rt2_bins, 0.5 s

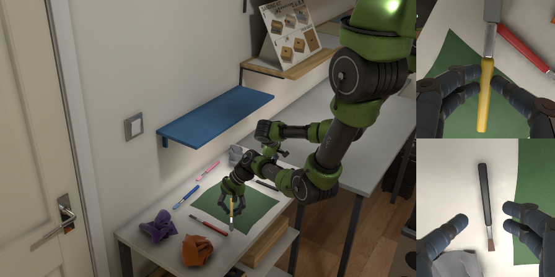R 553 -237 88, 0 0 -100, -5 100 0, 39, tips 0 -29 146, 12 27 147, -12 27 147. L 519 74 76, 0 0 -100, 80 59 0, 9, tips 0 14 145, 12 -12 147, -12 -12 146. Camera -189 1071 1093, 55 -67 -50, -76 -64 1

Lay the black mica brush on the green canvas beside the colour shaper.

0 128 128 128 128 128 128 175 128 128 128 128 128 128 128 128 128 137 118 125 127 128 66 255 128 128 128 128 128 128 128 128 128
